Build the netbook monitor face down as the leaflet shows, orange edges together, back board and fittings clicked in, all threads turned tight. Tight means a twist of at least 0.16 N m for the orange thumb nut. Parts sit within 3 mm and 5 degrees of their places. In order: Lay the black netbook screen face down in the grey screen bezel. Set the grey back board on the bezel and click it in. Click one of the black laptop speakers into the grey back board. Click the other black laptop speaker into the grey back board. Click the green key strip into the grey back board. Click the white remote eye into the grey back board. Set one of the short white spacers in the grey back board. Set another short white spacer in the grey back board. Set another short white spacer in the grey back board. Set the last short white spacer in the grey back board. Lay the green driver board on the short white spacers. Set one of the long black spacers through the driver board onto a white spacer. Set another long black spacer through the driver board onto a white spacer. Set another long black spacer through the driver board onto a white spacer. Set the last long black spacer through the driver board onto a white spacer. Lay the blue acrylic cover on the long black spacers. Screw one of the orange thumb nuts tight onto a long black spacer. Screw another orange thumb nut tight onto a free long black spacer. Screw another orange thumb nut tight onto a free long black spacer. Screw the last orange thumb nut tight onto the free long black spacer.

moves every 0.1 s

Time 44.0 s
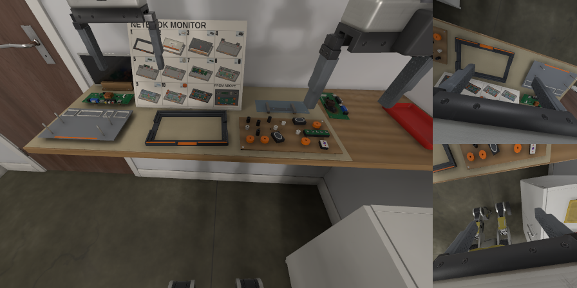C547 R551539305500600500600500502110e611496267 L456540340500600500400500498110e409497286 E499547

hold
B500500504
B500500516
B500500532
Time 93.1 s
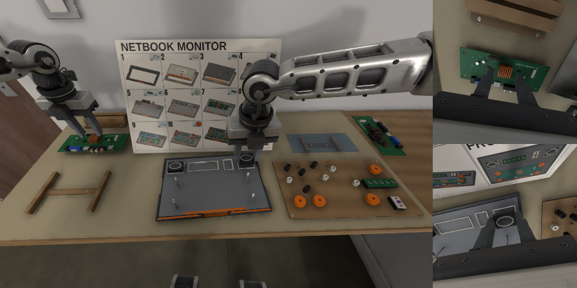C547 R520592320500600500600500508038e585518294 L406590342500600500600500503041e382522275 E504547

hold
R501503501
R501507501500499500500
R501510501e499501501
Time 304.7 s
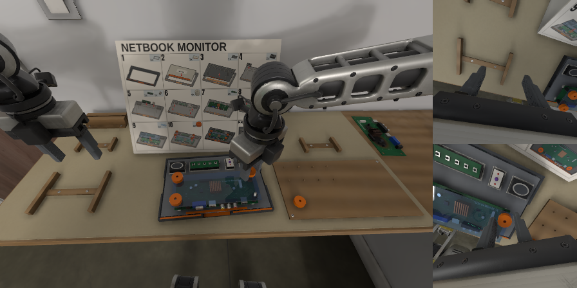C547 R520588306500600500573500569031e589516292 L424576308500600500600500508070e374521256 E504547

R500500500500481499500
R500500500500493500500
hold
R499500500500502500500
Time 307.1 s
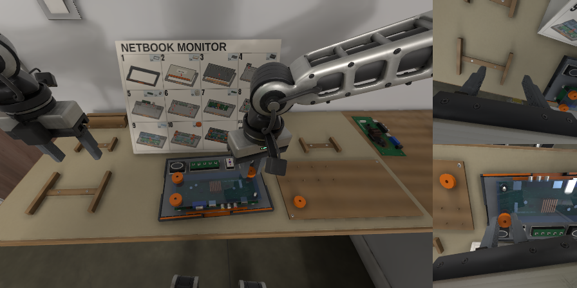C547 R520588306500600500402500480023e585505291 L424576308500600500600500508070e374521256 E504547

R500499500500556500500
R500499499500556500500
R500499499500556500500
R499499500500556500500e493489498
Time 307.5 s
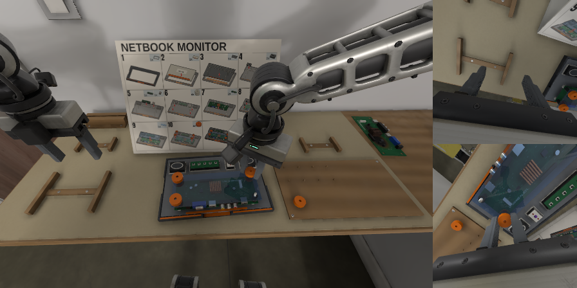C547 R520588306500600500420500559023e583501290 L424576308500600500600500508070e374521256 E504547

R499499500500556500500
R500499500500555500500
R500499500500547500500
R500499500500535500500e494491497
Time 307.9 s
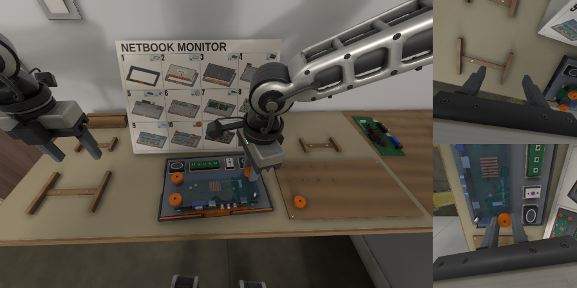C547 R520588306500600500481500598023e580497289 L424576308500600500600500508070e374521256 E504547

R500499500500520500500
hold
hold
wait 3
R500498501
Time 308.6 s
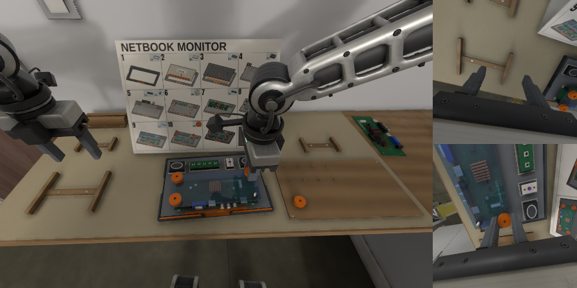C547 R520588306500600500492500600023e579495288 L424576308500600500600500508070e374521256 E504547

hold
hold
hold
R500499499500500501510
R500499499500500501509
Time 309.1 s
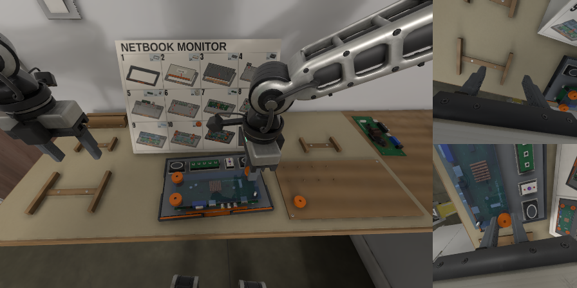C547 R520588306500600500492500600033e579495288 L424576308500600500600500508070e374521256 E504547

R500499500500500500500
hold
R500500500500493500500
R500500499500480500500
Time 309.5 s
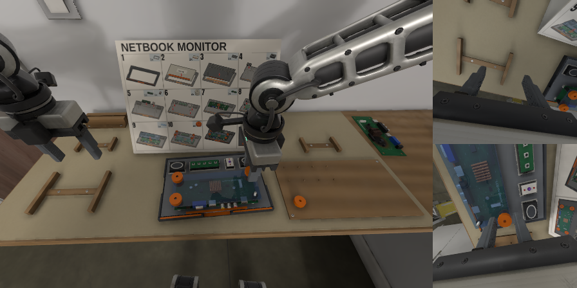C547 R520588306500600500488500599032e580496288 L424576308500600500600500508070e374521256 E504547

R500500499500466500500
R500501500500453500500
R500501500500446500500
R500500500500445500500
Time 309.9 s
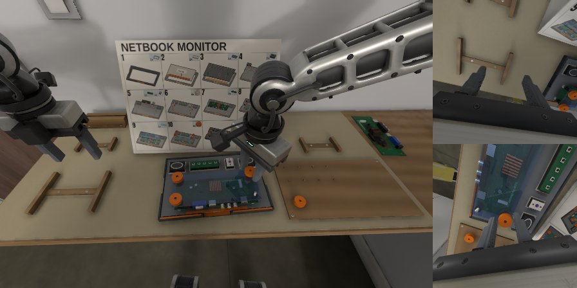C547 R520588306500600500431500572032e582500289 L424576308500600500600500508070e374521256 E504547

R500499501500444500500e504507502
R500500500500444500500
R500500500500444500500
R501501500500444500500
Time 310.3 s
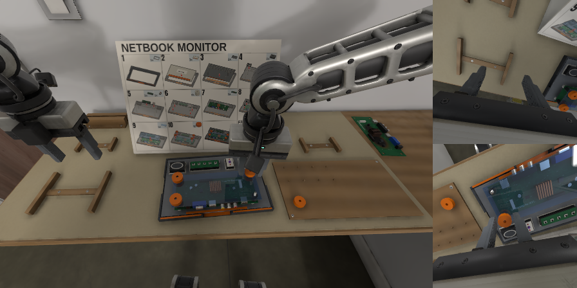C547 R520588306500600500400500497032e584504290 L424577308500600500600500508070e374521256 E504547

R500500500500444500500
R500500500500444500500e502505501
R500500500500444500500
R500500500500444500500
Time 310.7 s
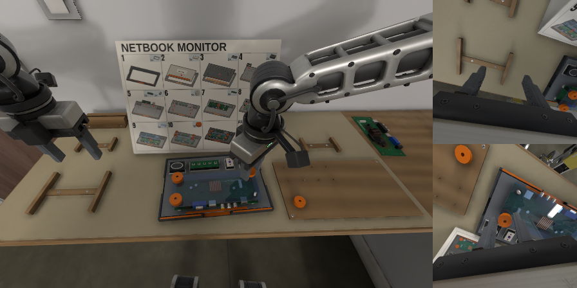C547 R520588306500600500435500424032e586507291 L424577308500600500600500508070e374521256 E504547

R500500500500444500500
R500500500500444500500e504504500
R500500500500444500500
R500500500500444500500
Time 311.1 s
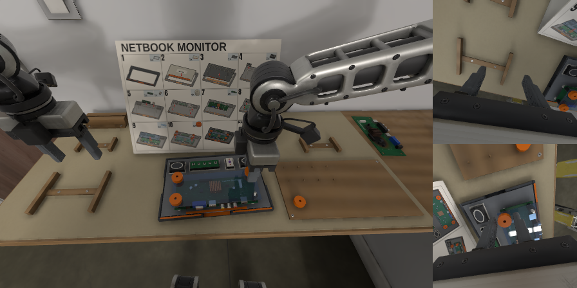C547 R520588306500600500513500401032e587510291 L424576308500600500600500508070e374521256 E504547

R500500500500444500500
R500500500500444500500e503504500
R500500500500444500500
R500500500500444500500
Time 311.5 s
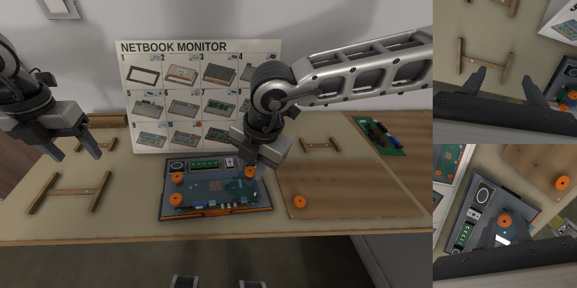C547 R520588306500600500582500443032e588512292 L424576308500600500600500508070e374521256 E504547

R500500500500444500500
R500500500500444500500e502503500
R500500500500444500500
R500500500500444500500
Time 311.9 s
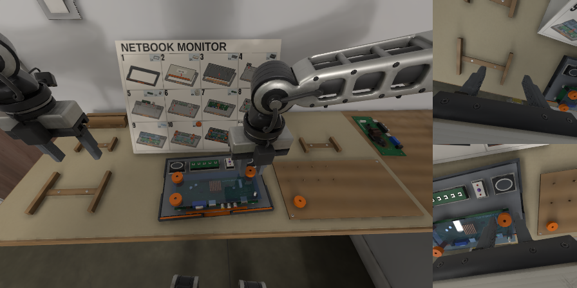C547 R520588306500600500597500522032e589515292 L424576308500600500600500508070e374521256 E504547

R500500500500449500500
R500500500500458499500e499501501
R500500500500472499468
R499500500500488500500
